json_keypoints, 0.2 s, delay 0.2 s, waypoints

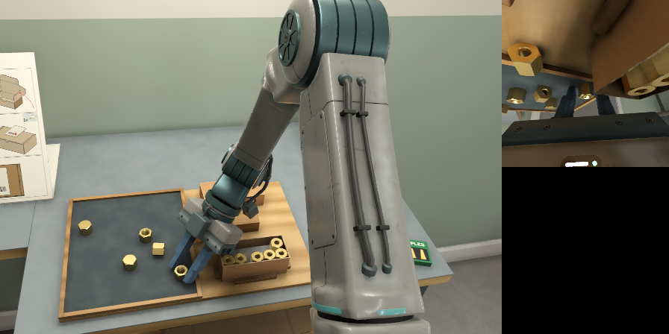R 464 105 829, -31 54 -78, -87 -50 0, 31. Base. Camera -36 171 1509, 72 -25 -65, -25 -96 9
{"arm": {"points": [501.7, 40.2, 922.0, 486.1, 118.3, 828.6, 441.7, 92.6, 828.6]}, "base": [0.0, 0.0, 0.000]}

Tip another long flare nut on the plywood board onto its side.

{"arm": {"points": [501.5, 40.2, 922.2, 480.0, 114.8, 828.8, 447.5, 95.9, 828.8]}, "base": [0.1, 0.0, 0.000]}
